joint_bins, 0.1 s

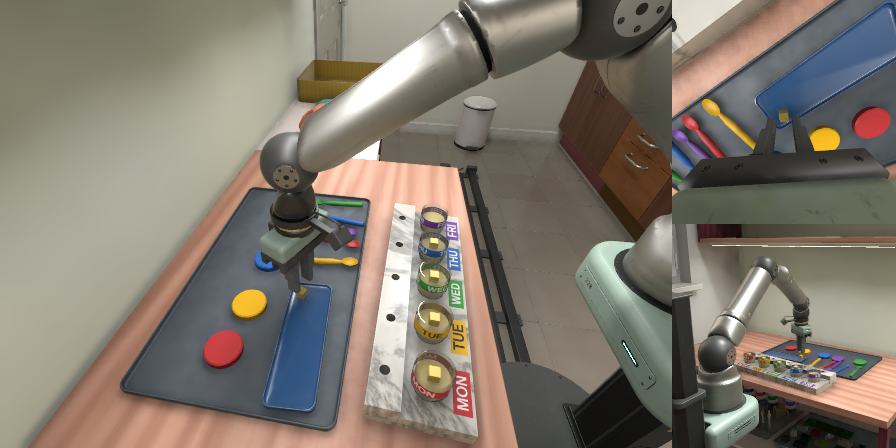R joints -6 48 0 78 1 55 34, 657 66 53, 0 0 -100, 47 88 0, 23. Torso joints 475. Base. Camera 549 442 491, 10 -77 -63, -99 -13 1

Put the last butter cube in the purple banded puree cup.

128 130 129 129 127 125 124 54 128 128 128 128
